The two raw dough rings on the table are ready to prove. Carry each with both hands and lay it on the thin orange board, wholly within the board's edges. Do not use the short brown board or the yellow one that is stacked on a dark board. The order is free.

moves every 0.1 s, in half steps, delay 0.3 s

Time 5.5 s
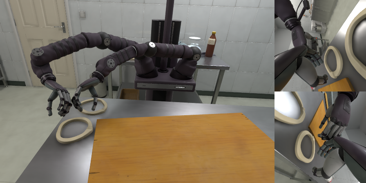C528 R413615406499575434599491487045t515512640i521571640m504572641r488572636l473575621e452551501 L443615417512573433596509527040t514485639i521430641m504431640r487430636l472427621e523569528

R509556505i501503501 L502556500m500498501
R507540503 L502542500m499497501
R507522503 L502524502m499496500
Ri501503500
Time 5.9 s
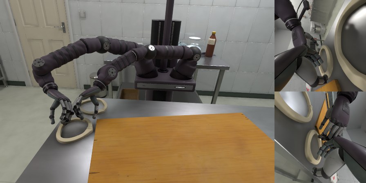C528 R413627406499577436599490487044t515512640i520570640m504572641r488572636l473575621e450557499 L443627416510574433596510525039t514486639i521430641m504432641r487430636l472427621e522574527

Ri501504500 Lm500495500
Lt501501501
Ri501504500 Lm500494501
Lt501502501
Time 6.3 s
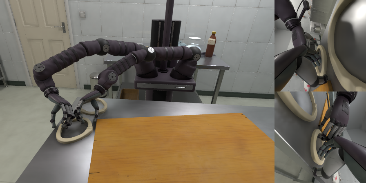C528 R413630406499577436599490488044t515512640i521570641m504572641r488572636l473575621e450559499 L443630417510574433596510525039t514485639i521430641m504432640r487430636l472427621e522576527

Rt500505500i500495500m500494500r500495500l500495500 Lt501495500i500505500m500504500r500505500l500505500
Lm500505500
Rt500505500i500494500m500494500r500495500l500495500 Li500505500m500505500r500505500l500505500
Rt501500500i500494500m500494500r500495500l500495500 L504496499500500500500t501496500i500505500m500505500r500505500l500505500
R505496503500500500500i500494500m500494500r500495500l500495500 Lt500496500i500505500m500505500r500505500l500505500
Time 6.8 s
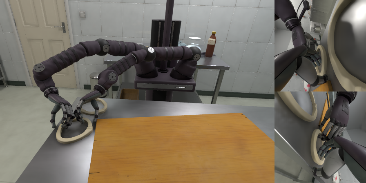C528 R414630406500577436599490488041t514513640i521568641m504569641r488570636l473572621e450559499 L443630417510574433596510525035t514483640i521433641m504433641r487432636l472430621e522576526

Ri500494500m500494500r500495500l500495500 Lt500496500i500505500m500505500r500505500l500505500
R503496504i500494500m500494500r500495500l500495500 L503496504t500496500i500505500m500505500r500505500l500505500
Ri500494500m500494500r500495500l500495500 Lt500495500i500505500m500505500r500505500l500505500
Ri500494500m500494500r500495500l500495500 Lt500495500i500506500m500505500r500505500l500505500
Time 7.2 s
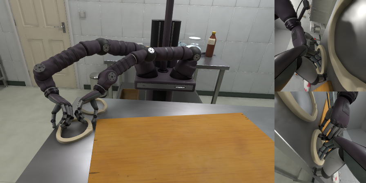C528 R414630406499576435599490488035t515512640i521562641m504562641r488564636l473567621e450558499 L443630416510574433596510525024t515478640i521438641m504439641r487438636l473435621e522576526

Rt500505499i500498499m500499499r500491500l500491500 Lt500495500i500506500m500504500r500505500l500505500
Rt500508499i500497499m500499499r500491500l500491500 L502498502t500494500m500503500
R502498502t500508499m500499499r500493500 Lt501496499i500503499r500506500l500507500
Rl500497500 Lt501494498i500505498m500502499r500506500l500507500
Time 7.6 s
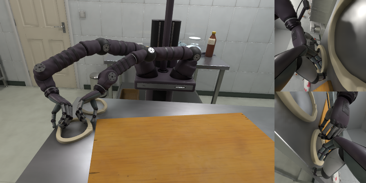C528 R414630406500577436599490488026t515513640i521554641m504554641r488557636l473559621e450558499 L443630416510574433596510525013t515473640i521444641m504446641r487445636l472442621e522576526

Rt500505500i500499500m500498500r500503500l500503500 Lt501494498m500502499r500506500
Rt500505501
Rt500505501 Li499504499
Rt500506500
